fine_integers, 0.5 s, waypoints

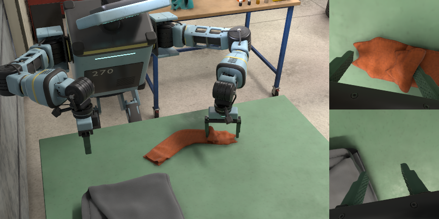R 598 -194 164, 9 -1 -100, -99 6 -9, 61. L 532 345 23, 2 5 -100, -39 -92 -5, 109. Base. Camera 1702 -267 1091, -77 24 -59, 30 95 0
59766,-19432,16376,-21050,22455,-1054,6093,53176,34514,2332,-30297,6144,-233,10933,0,0,0

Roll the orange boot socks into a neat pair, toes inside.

59761,-19410,16370,-21049,22456,-1056,6093,54749,38276,2361,-30289,6139,-238,10931,-5,3,0
